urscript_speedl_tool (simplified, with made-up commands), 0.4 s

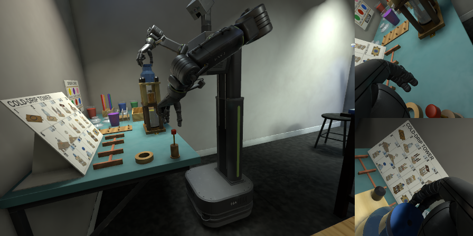R -171 -93 963, 1 100 0, -76 1 -65, 47, tips 14 8 104, 20 68 105, 4 67 105, -8 36 47, -18 35 43. L -30 152 572, 0 100 0, 66 0 -75, 64, tips 12 -1 105, 20 -77 106, 5 -77 106, -8 -33 55, -18 -33 50. Base. Camera 1032, -2 24 97, 100 7 0

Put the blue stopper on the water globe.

right: speedl(in_tool([-0.001, 0.001, 0.000, 0.00, 0.00, 0.00]), a=5)
right: rq_move(153)
right: set_thumb([0.000, 0.000, 0.000])
right: set_index([0.000, 0.000, 0.000])
right: set_middle([0.000, 0.000, 0.000])
right: set_ring([0.000, 0.000, 0.000])
right: set_little([0.000, 0.000, 0.000])
left: speedl(in_tool([0.000, 0.000, 0.000, 0.00, 0.00, 0.00]), a=5)
left: rq_move(53)
left: set_thumb([0.000, 0.000, 0.000])
left: set_index([0.000, 0.000, 0.000])
left: set_middle([0.000, 0.000, 0.000])
left: set_ring([0.000, 0.000, 0.000])
left: set_little([0.000, 0.000, 0.000])
set_base([0.000, 0.000, 0.000])
